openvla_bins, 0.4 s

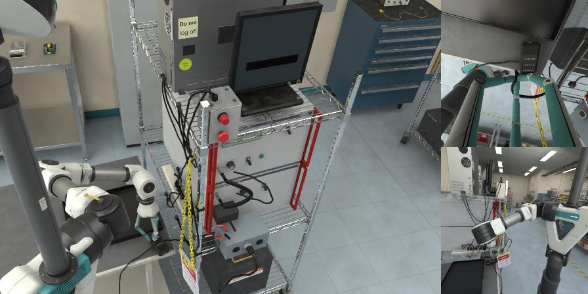R -294 388 1803, -1 86 52, 99 -4 9, 0, tips 0 -3 198, 6 7 199, -1 6 197. Base. Camera 1608, 6 -74 -67

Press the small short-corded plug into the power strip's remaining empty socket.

126 130 127 129 104 113 105 128 128 128 128 128 128 128 128 128 128 128 128
